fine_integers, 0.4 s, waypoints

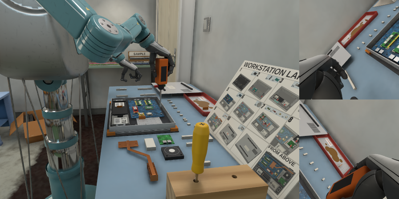R 455 -76 196, 6 -4 -100, 98 19 5, 36, tips 13 19 124, 20 70 125, 4 71 125. L 352 246 90, 1 0 -100, -100 10 -1, 28, tips 16 -17 107, 16 -77 108, 6 -43 74. Base. Camera 261 -908 348, 16 94 -30, 99 -17 0
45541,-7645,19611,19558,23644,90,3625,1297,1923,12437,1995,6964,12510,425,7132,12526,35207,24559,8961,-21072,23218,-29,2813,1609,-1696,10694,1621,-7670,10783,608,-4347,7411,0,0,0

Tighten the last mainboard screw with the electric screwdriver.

45521,-9673,18783,20777,22555,-28,2079,1590,4925,11536,1991,5017,11921,442,6111,12218,35194,24564,8963,-21071,23216,-27,2788,1610,-1673,10692,1627,-7710,10803,609,-4400,7354,5,5,-4
